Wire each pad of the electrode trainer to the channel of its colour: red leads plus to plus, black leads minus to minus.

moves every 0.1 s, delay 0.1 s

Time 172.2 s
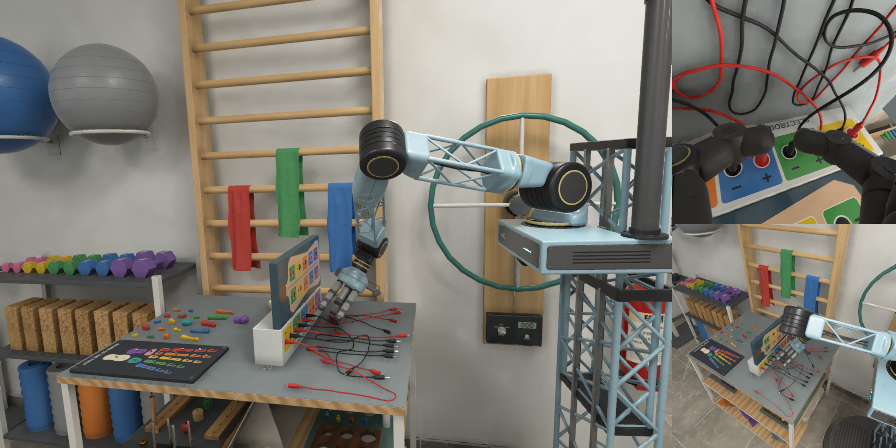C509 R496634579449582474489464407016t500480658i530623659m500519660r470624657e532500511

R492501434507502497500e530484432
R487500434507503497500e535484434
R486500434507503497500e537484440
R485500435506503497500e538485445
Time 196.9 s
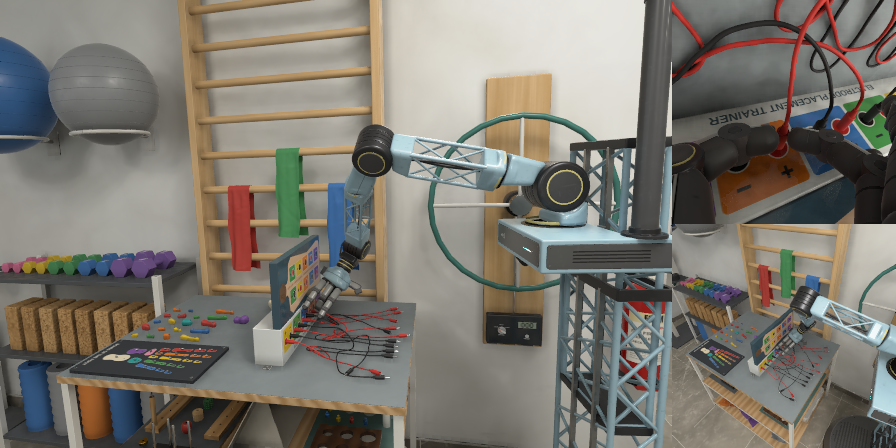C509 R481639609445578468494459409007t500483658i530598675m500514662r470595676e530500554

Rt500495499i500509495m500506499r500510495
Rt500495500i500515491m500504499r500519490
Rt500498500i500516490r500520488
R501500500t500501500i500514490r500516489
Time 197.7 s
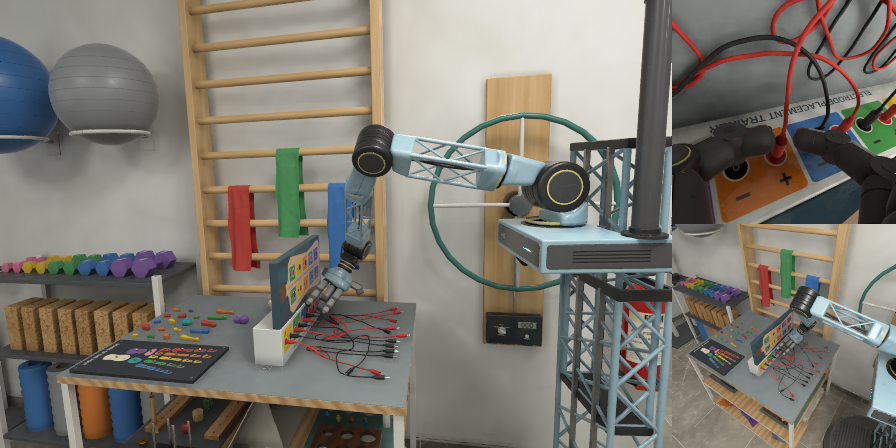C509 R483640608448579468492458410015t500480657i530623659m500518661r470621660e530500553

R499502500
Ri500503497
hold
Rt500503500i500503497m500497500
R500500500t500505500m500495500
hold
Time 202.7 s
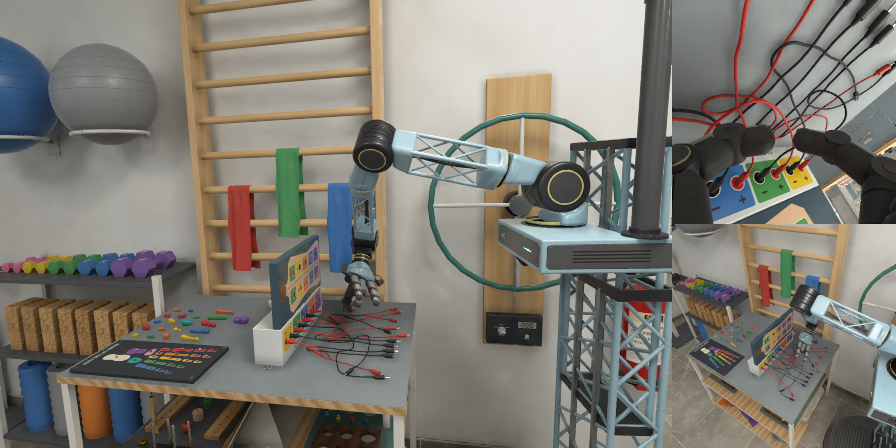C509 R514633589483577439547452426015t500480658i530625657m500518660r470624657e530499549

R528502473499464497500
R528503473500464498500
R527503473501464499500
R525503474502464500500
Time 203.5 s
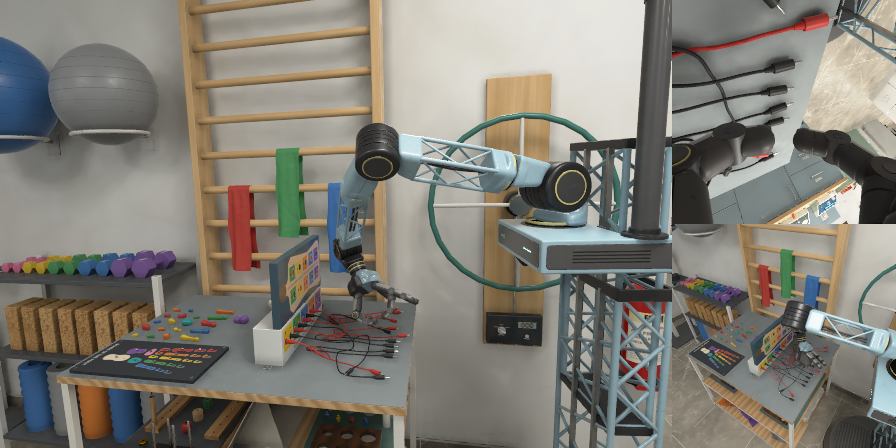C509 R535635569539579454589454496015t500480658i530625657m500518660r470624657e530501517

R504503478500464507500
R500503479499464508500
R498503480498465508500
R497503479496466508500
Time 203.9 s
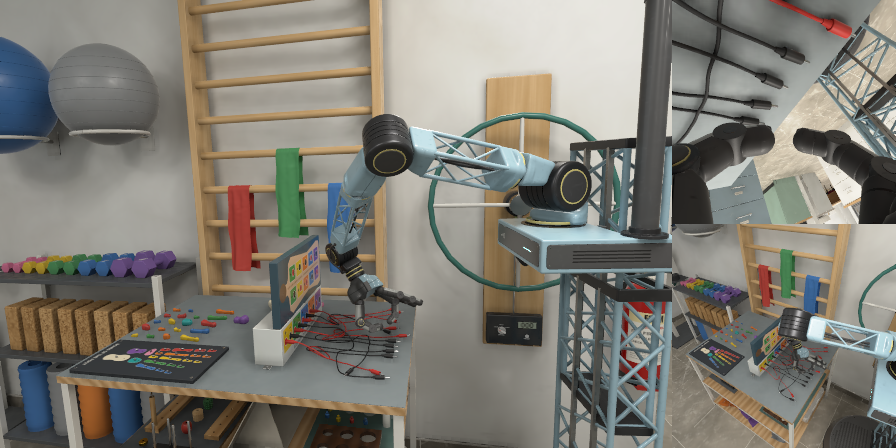C509 R537637561549584475584464541015t500480658i530625657m500518660r470624657e535496501

R497503480495466509500e516486468
R497503481494466509500e515485474
R497503481493467508500
R497504483492470506500
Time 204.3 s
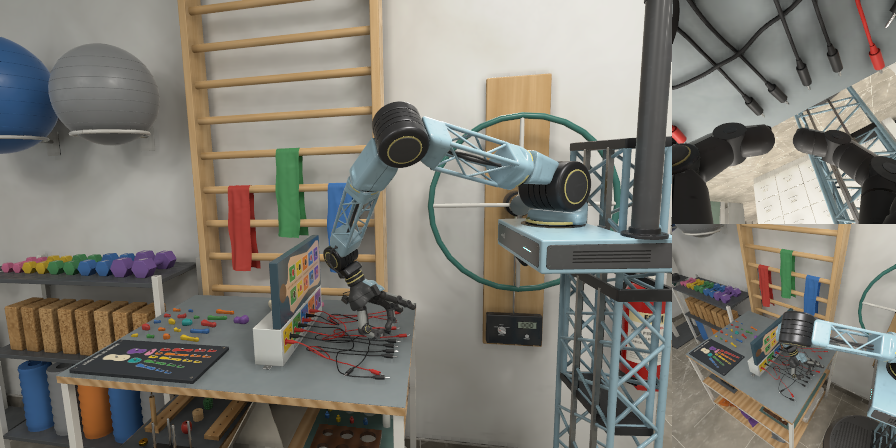C509 R536638553546588491558477578015t500480658i530625657m500518660r470624657e541490491

R498505485492475505500
R499505489494482503500
R499504493496489502500
R499502497498495501500
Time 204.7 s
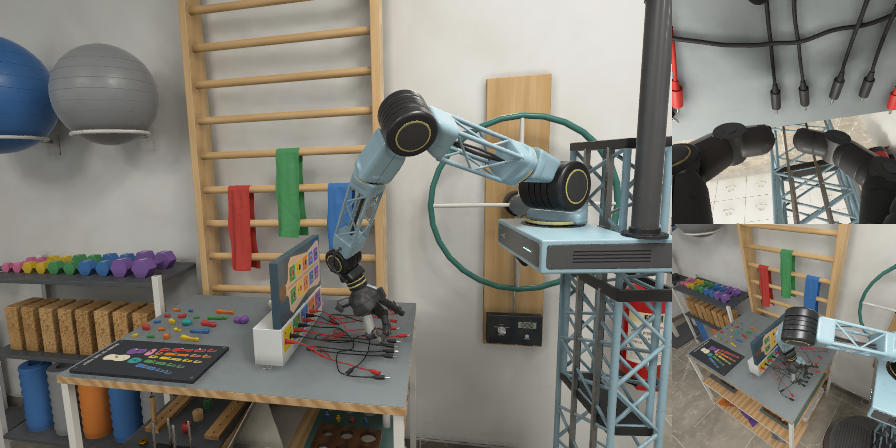C509 R535640548543590496533488594015t500480658i530625657m500518660r470624657e543486490

R499500499500498501500
hold
R500500500
hold
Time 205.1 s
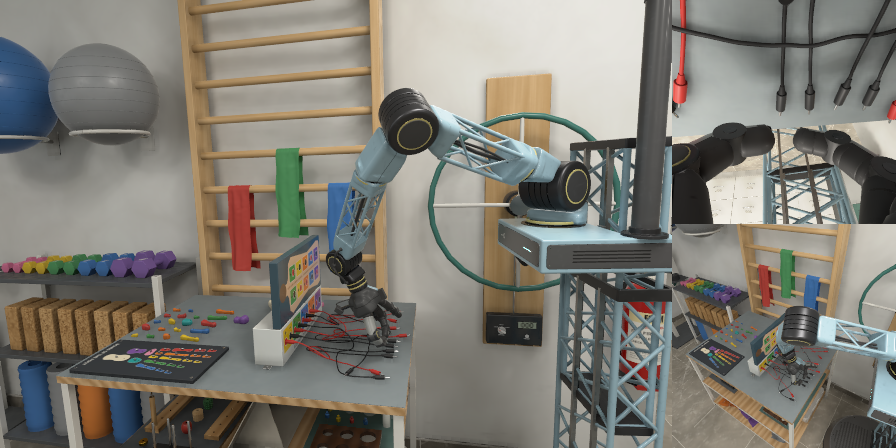C509 R535640547542591498528490595015t500480658i530625657m500518660r470624657e543486489

hold
R495504503499501496500
R490509505498502492500
R486519508497503490500
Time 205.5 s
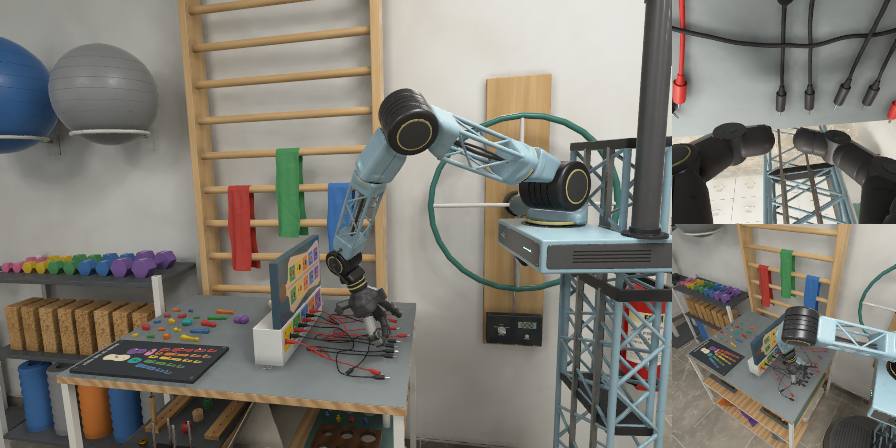C509 R534641548544589496529489595015t500480658i530625657m500518660r470624657e541490491

R487524507497503491500
R492525505
R498521501499501498500
R504514498
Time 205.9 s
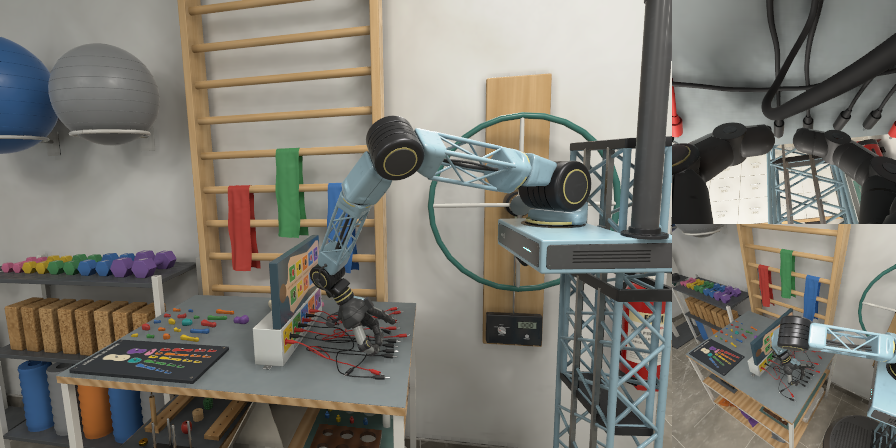C509 R529650550553584492531489595015t500480658i530625657m500518660r470624657e535503497

R507508498
R510504498
R512502497
R511502496
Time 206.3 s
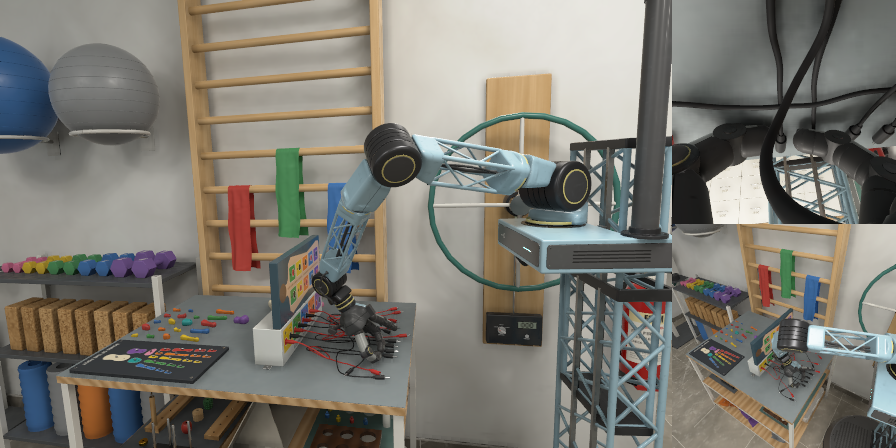C509 R532653550553584492531489594015t500480657i530625657m500518660r470624657e535503496

R509503497
Rt500499501
hold
hold
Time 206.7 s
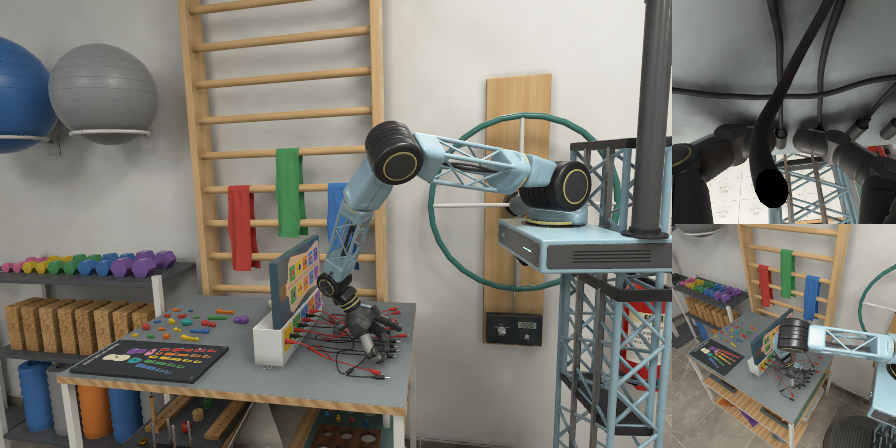C509 R535654549553584492531490594014t500481656i530625657m500518660r470624657e536503496

Rt500498502
Rt500502502m500496501
Rt500503502
Rm500495500
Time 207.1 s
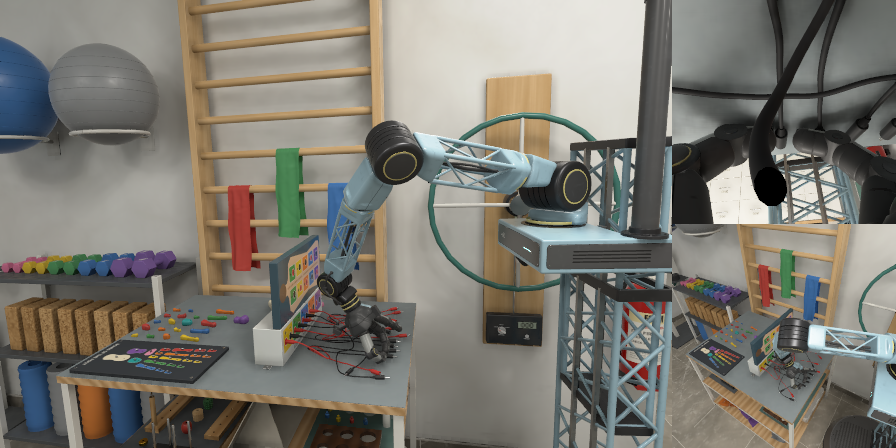C509 R535654549553584492531490594011t500482657i530625657m500516660r470624657e536503496

Rt500503501m500495500
Rt500503501m500495500
Rt500498501m500499500
Rt500500499i500497503m500497498r500497502
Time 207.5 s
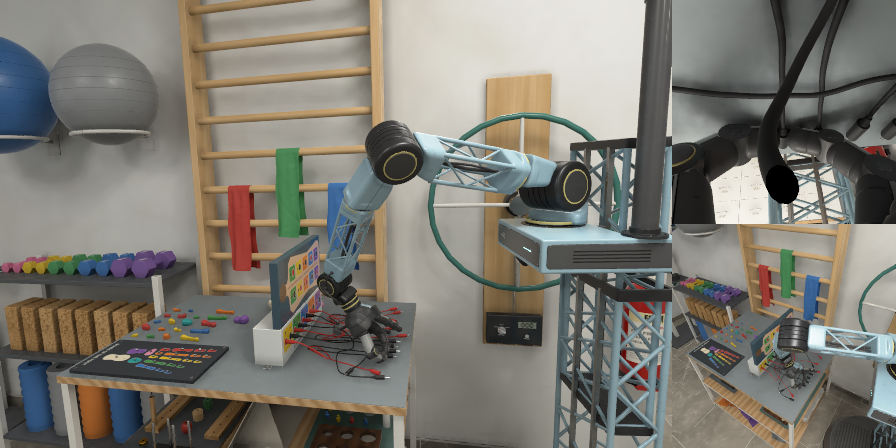C509 R535653548553584492531490595005t500484657i530625657m500513661r470624657e536503496

Ri500494505m500496496r500493506
R501499500t500502499i500493506m500495497r500493506
R501495500t500502500i500492506r500492506
R501491499t500503500i500492506r500492506
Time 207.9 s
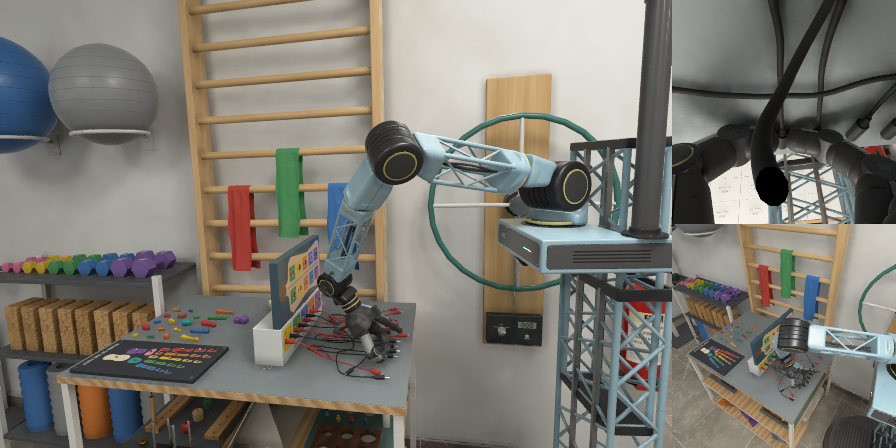C509 R535653549553584492531490594005t500483656i530621660m500512659r470619661e536503495

R500488500t500502500i500492506m500498499r500492506e503492497
R500491500i500493505m500498500r500492505e503495496
Ri500494504r500495503
Ri500497502r500499501
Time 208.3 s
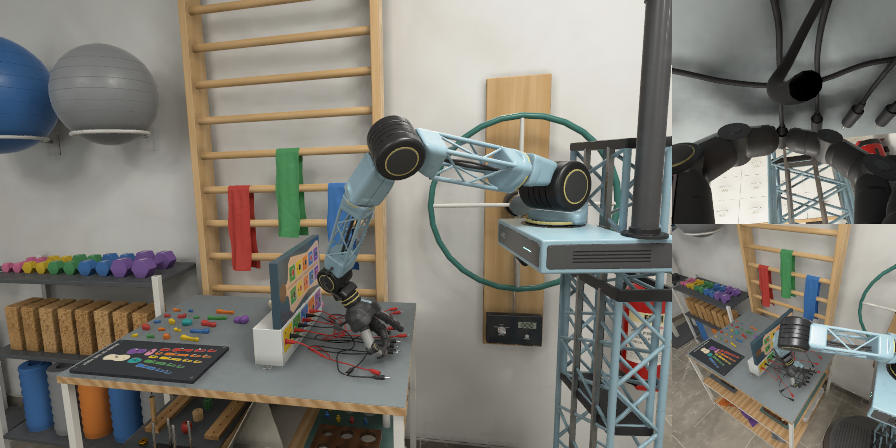C509 R535650548553584492531490594005t500484657i530612667m500512660r470610668e537500494

Rt500502499r500502499
hold
Ri500501499m500497499r500501499
hold
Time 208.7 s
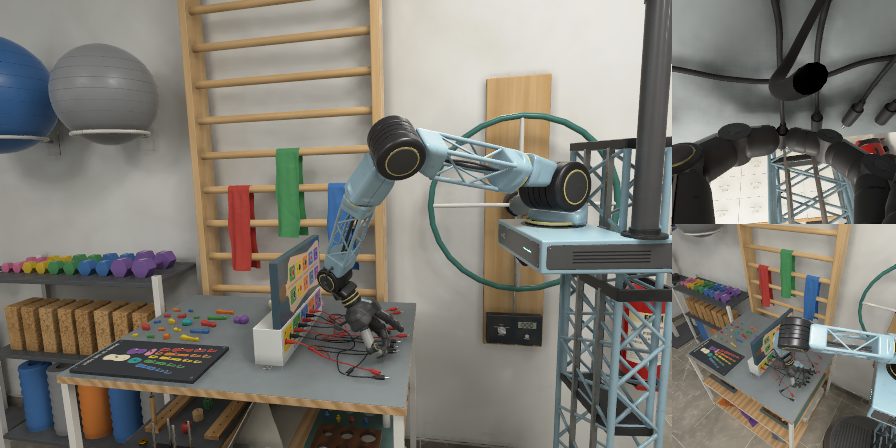C509 R535650548553584492531489594005t500484657i530609669m500512660r470609669e537500494

R501495500t500504498m500494497
R501487500t500507496i500498502m500490494r500497502
R508479498t500509496i500494504m500487493r500493504
R518474495i500492505r500492505
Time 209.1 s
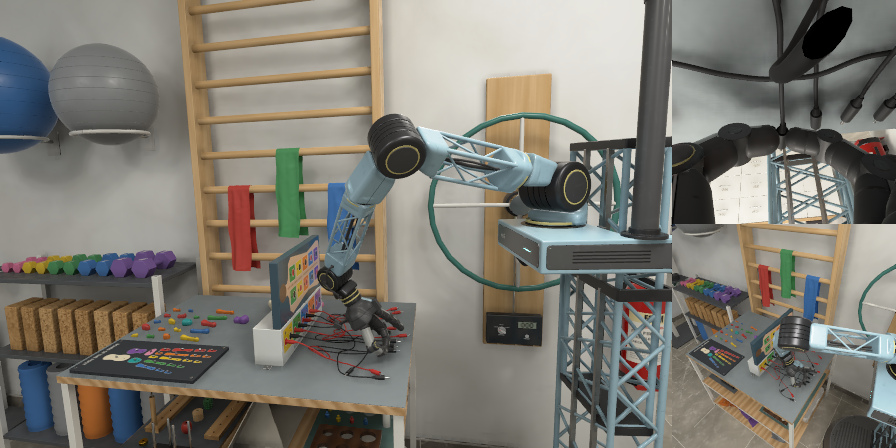C509 R536647548553584492531489594004t500484658i530609669m500512660r470609669e538496493

R535480490t500509495i500492505r500492505
R549492485i500492504r500492504
R560501484499503500500i500494503e510484490
R563501484499507500500t500510494m500484490
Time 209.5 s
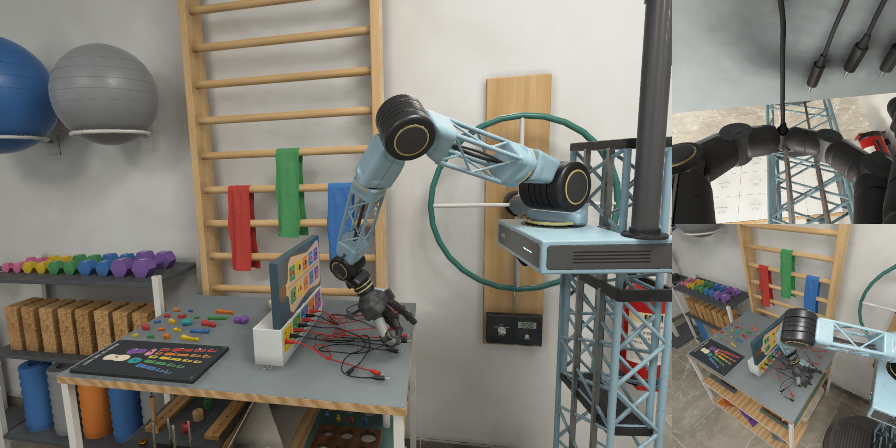C509 R551641544553584492531490594004t500484658i530600674m500512661r470599675e543487489

R559495488498513500500t500512492i500497501m500481488r500497501
R551488491498519501500t500513491i500497501m500479486
R530480498498524502500t500515490m500476484
R505472504498528502500t500517489m500474482
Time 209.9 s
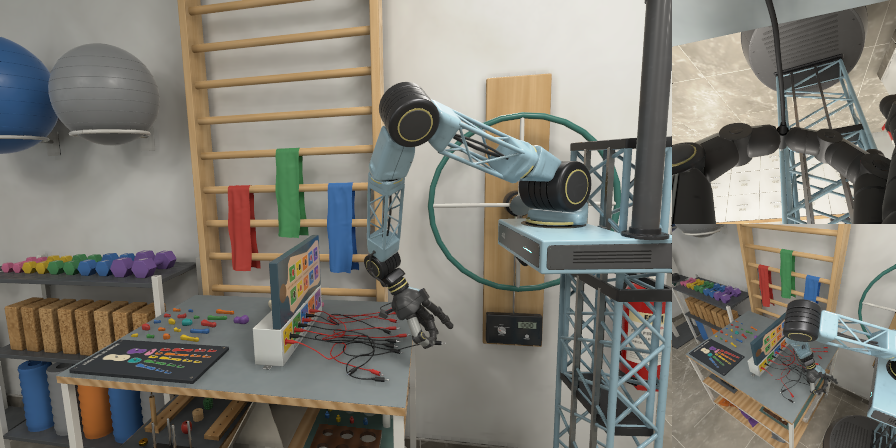C509 R573638539548585479550492586004t500484658i530595676m500512661r470595676e544477497

R482466510498531502500t500517488m500473481e503470537
R469462514498532502500t500516489m500475483e506470534
R465461515498532502500t500517488m500473481e509470530
R463461514499532502500e513469528
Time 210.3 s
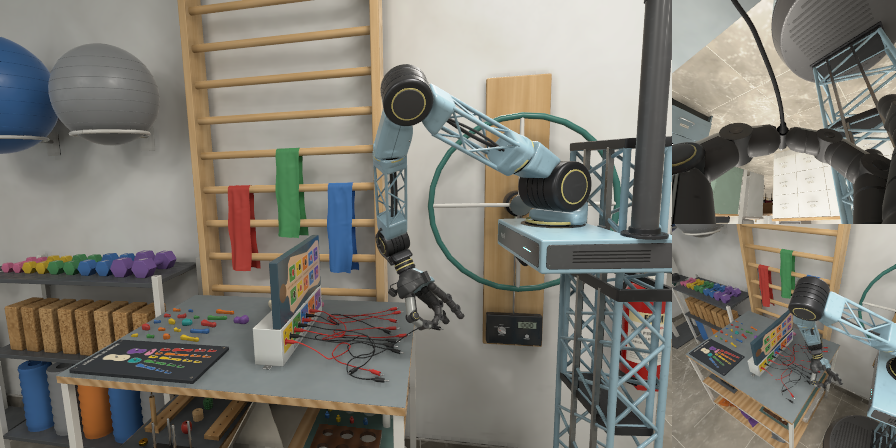C509 R568626541535586463578495562004t500484658i530595676m500512661r470595676e546467508

R463463514499532502500e515469524
R463464515500532502500e517471520
R465470518500533500500e513478516
R466479521500534498500e507487514
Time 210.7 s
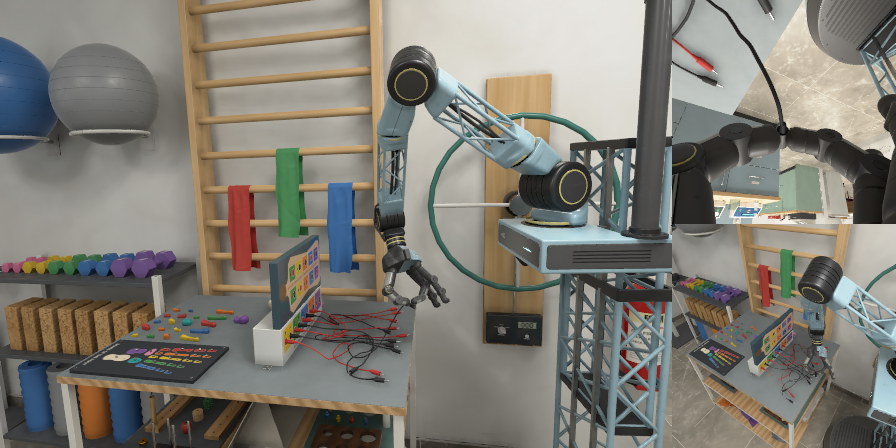C509 R552611547513586451597498522004t500484658i530595676m500512661r470595676e552455517

R467488524500534497500e500497514
R467494528500534496500
R467496528499534495500
R467497529498535494500
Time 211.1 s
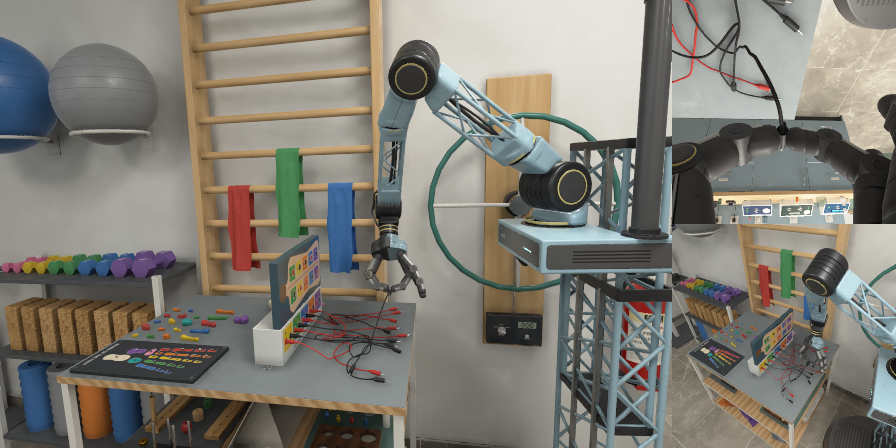C509 R538605556493587451597494475004t500484658i530595676m500512661r470595676e553452522

R467497529498535494500
R468498529497535495500e495506509
R469500529497534496500e493508509
R472505531496533495500e491511513
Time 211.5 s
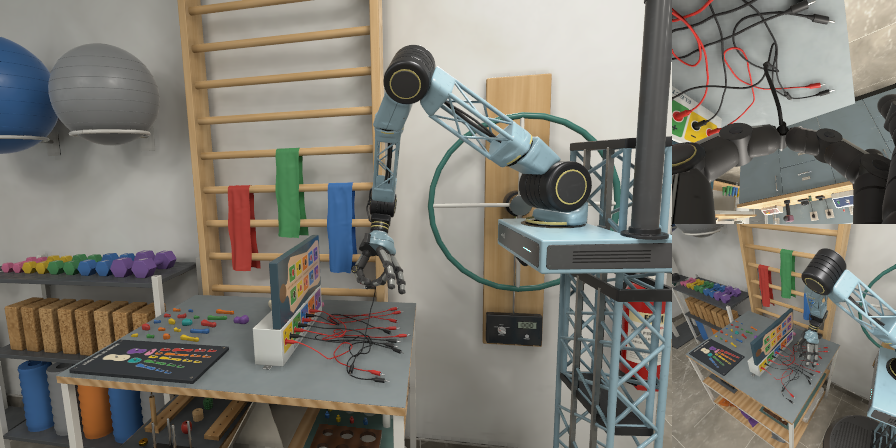C509 R525604568477586455573484433004t500484658i530595676m500512661r470595676e551454527

R475512535494532495500e487516520
R479522539492532496500e482525528
R482529541491531497500
R484532542491530497500
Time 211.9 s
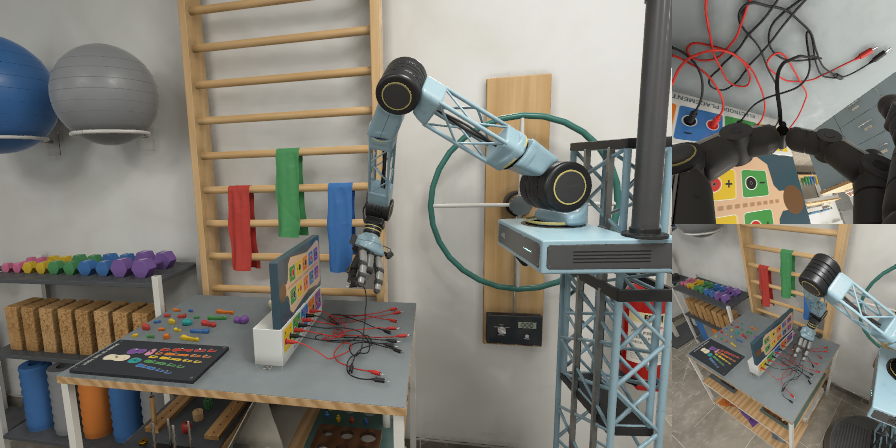C509 R513610584463585462529472409004t500484658i530595676m500512661r470595676e544464538

R484534542491527498500
R483535543492524500500
R481538543494518501500
R478541543497510501500e486545535
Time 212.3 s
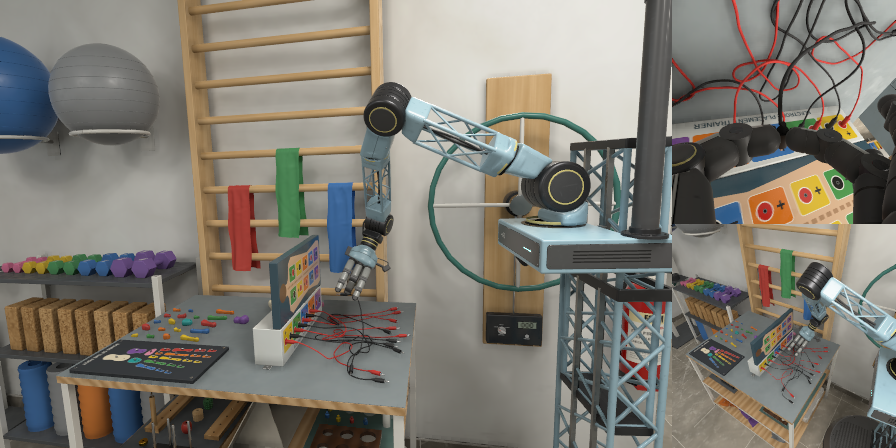C509 R506623601452581467495460409004t500484658i530595676m500512661r470595676e538478555

R475539538499504500500e487546528
R473535531
R476525521
R482517512
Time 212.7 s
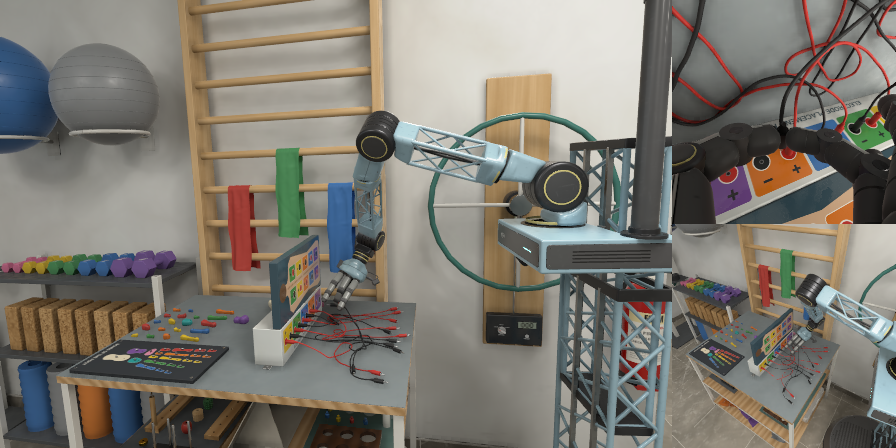C509 R496638616451581467489457410004t500484658i530595676m500512661r470595676e534494565

R489508504
R495503501501500501500
Rt500515490i500498501m500478486r500498501
Rt500511492i500495502m500483490r500494502
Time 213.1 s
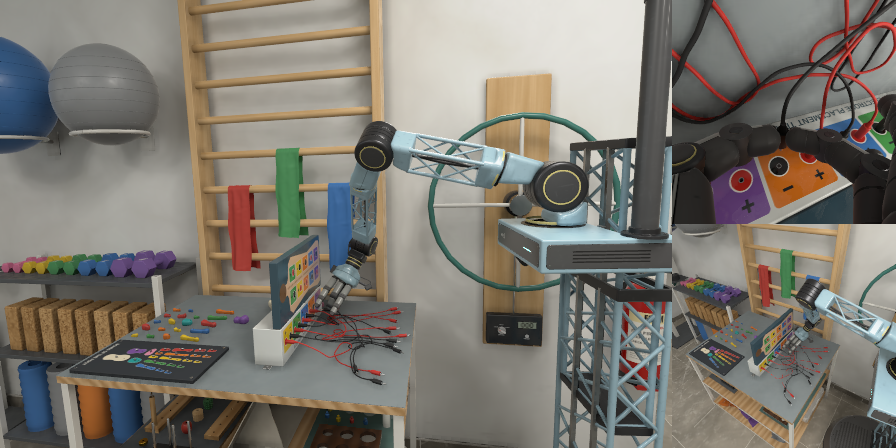C509 R492641618450580468489458410004t500484658i530595676m500512661r470595676e533497566

Rt500509494i500496502m500487493r500496502
Ri500499501r500499501
Ri500502499r500502499
R498498501
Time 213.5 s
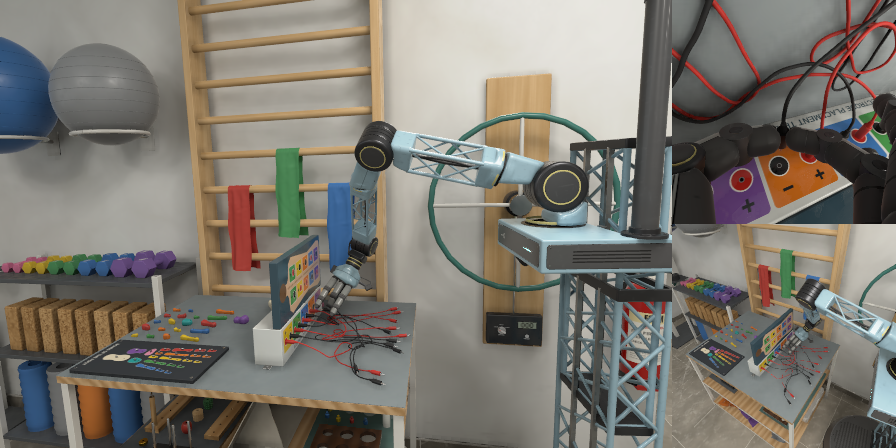C509 R492641618450580468490458410004t500485658i530591678m500512661r470591678e533497566

R494494504
R490492505
R490494505i500501500r500502500
R491498502
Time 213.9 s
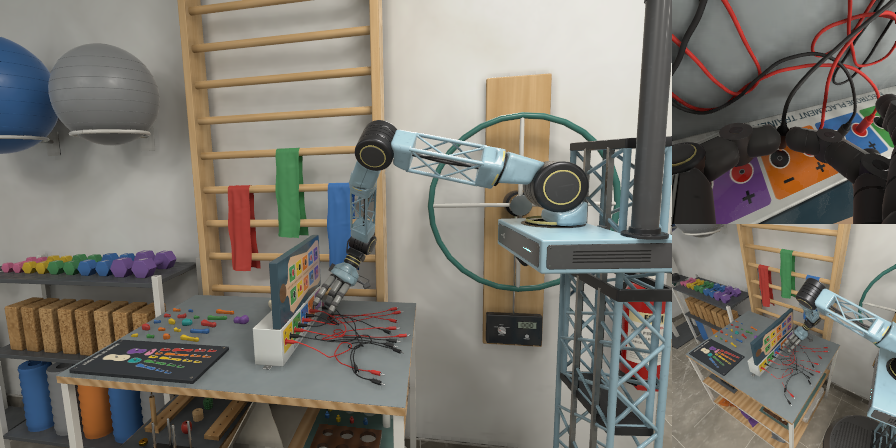C509 R489639620450580468490458410004t500485658i530593677m500512661r470593677e534496566

R493500501
R495501500
hold
hold
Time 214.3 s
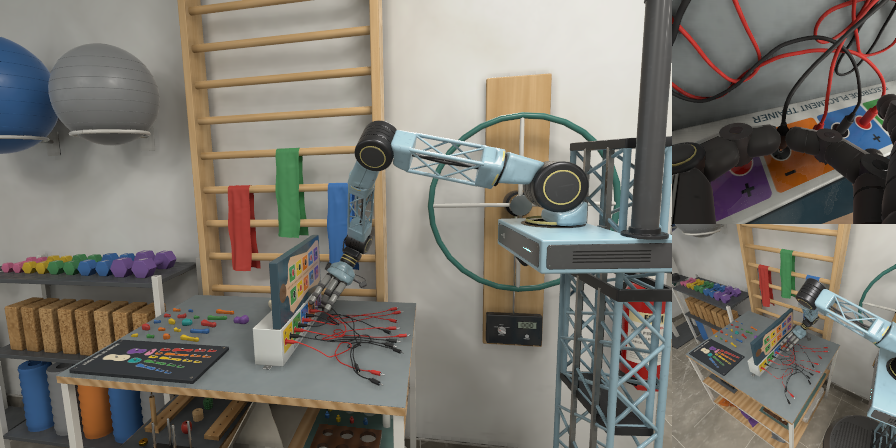C509 R487638620450580468490458410004t500485658i530594677m500512661r470595677e533496566

hold
R498500500501500500500
R495501500
R494501500
